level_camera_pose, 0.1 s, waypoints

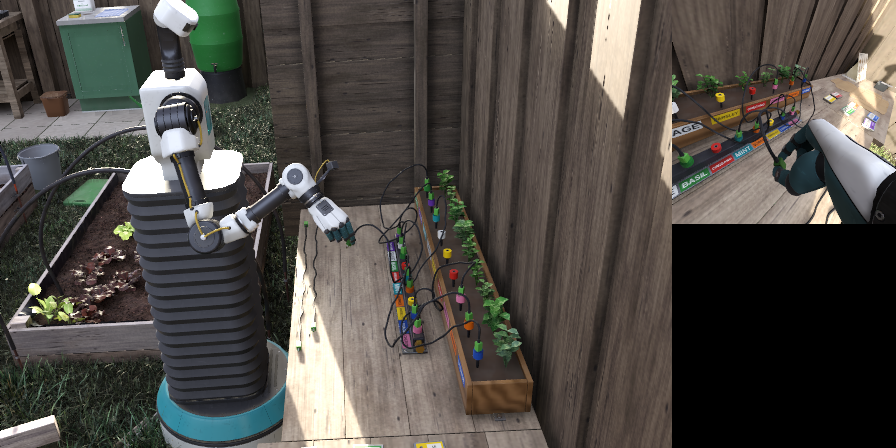R -16 899 1606, 35 93 12, 50 -8 -86, 2, tips 16 35 124, 17 58 125, 7 45 62, -10 43 56, -22 42 51. Base. Camera 1066, -3 47 88, 100 6 0
R496725651535593512550492414002t500500500i500500500m500500500r500500500l500500500 B500500500

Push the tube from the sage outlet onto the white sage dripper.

R496725652535593512550493413000t501510497i501490497m500500501r500500501l501499500 B497479519
